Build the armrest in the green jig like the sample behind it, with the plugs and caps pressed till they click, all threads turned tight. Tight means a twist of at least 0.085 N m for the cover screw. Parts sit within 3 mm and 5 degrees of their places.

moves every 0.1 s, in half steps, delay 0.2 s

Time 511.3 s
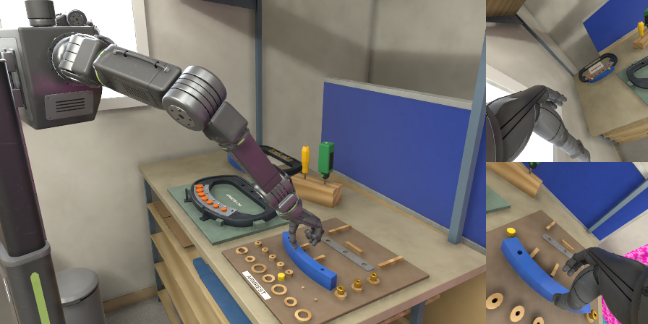C519 R538633464500600500592501539039t513513604i520565605m506565605r492534555l482533550e478532427 L371532633501600500426501433081t513510603i518411604m503410605r489410602l476412586e288520597

R491542514502500498500
R494536508
R496532504
hold
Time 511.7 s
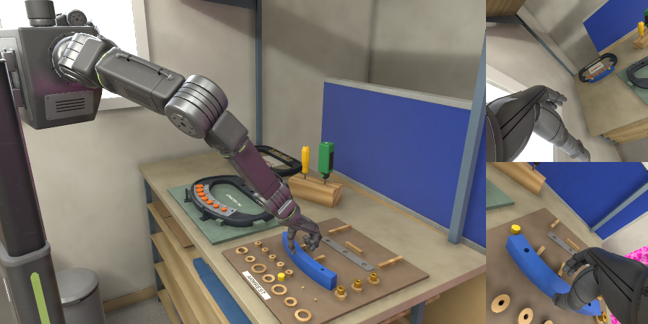C519 R537640466500600500592500539039t513513604i520565605m506565605r492534555l482533550e478538429 L371532633501600500426501433081t513510603i518411604m503410605r489410602l476412586e288520597

R498512500500500500500
hold
hold
hold
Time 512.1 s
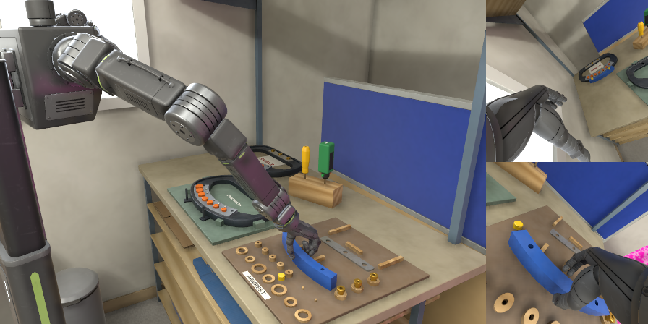C519 R537643466500600500592500539039t513513604i520565605m506565605r492534555l482533550e478541430 L371532633501600500426501433081t513510603i518411604m503410605r489410602l476412586e288520597

hold
Rt500505500i500496500m500495500
hold
Rt500505500i500496500
Rt500504500i500496500m500496500
Rt500504500m500496500
